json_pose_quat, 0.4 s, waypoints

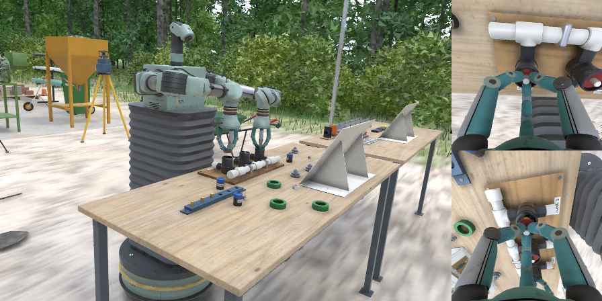R 441 -95 124, 0 0 -100, -78 63 0, 7, tips 0 -11 146, 10 5 146, -11 6 146. L 445 166 96, 0 0 -100, 54 -84 0, 11, tips 0 13 146, 13 -7 146, -12 -7 146. Base. Camera 1321 -1307 484, -57 78 -24, 80 60 6
{"right": {"position": [0.441, -0.095, 0.124], "rotation": [0.001, 0.429, -0.903, 0.001], "gripper": 0.007, "thumb": [0.000, -0.011, 0.146], "index": [0.010, 0.005, 0.146], "middle": [-0.011, 0.006, 0.146]}, "left": {"position": [0.445, 0.166, 0.096], "rotation": [0.001, 0.959, 0.283, -0.001], "gripper": 0.011, "thumb": [0.000, 0.013, 0.146], "index": [0.013, -0.007, 0.146], "middle": [-0.012, -0.007, 0.146]}, "base": [0.000, 0.000, 0.000]}

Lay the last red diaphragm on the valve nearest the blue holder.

{"right": {"position": [0.441, -0.096, 0.099], "gripper": 0.000, "thumb": [0.000, -0.004, 0.143], "index": [0.001, 0.000, 0.140], "middle": [-0.002, 0.001, 0.140]}, "left": {"position": [0.446, 0.165, 0.112], "rotation": [-0.003, 0.959, 0.283, 0.000], "gripper": 0.026, "thumb": [0.000, 0.022, 0.146], "index": [0.018, -0.011, 0.146], "middle": [-0.019, -0.010, 0.146]}, "base": [0.000, 0.001, 0.000]}
